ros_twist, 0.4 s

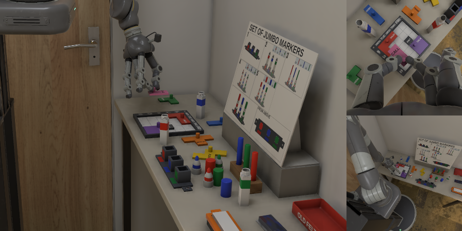R 409 207 136, 35 -33 -88, -65 -76 4, 7, tips 0 -17 176, 30 105 172, 0 13 178, -30 96 176. Base. Camera 328 -1582 691, 8 93 -35, 100 -8 3

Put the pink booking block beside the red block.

twist: {linear: {x: -0.006, y: 0.037, z: -0.149}, angular: {x: 0.00, y: 0.00, z: 0.00}}
gripper: {position: 0.000}
thumb: {thumb_x: 0.000, thumb_y: 0.000, thumb_z: 0.000}
index: {index_x: 0.000, index_y: 0.000, index_z: 0.000}
middle: {middle_x: 0.000, middle_y: 0.000, middle_z: 0.000}
ring: {ring_x: 0.000, ring_y: 0.000, ring_z: 0.000}
cmd_vel: {linear: {x: 0.000, y: 0.000}, angular: {z: 0.000}}
